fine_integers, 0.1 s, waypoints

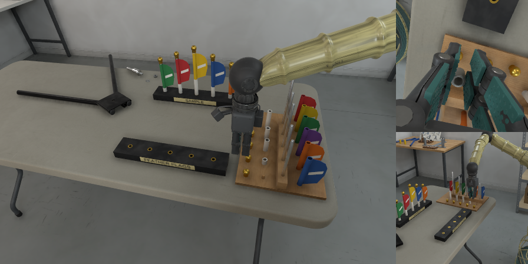R 644 -193 877, 0 0 -100, 75 -66 0, 16. Camera 235 129 1394, 68 -31 -66, -45 -89 -5
64413,-19314,87664,28622,12876,-82,1597

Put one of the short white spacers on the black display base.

69801,-13897,87030,28624,12876,28,24
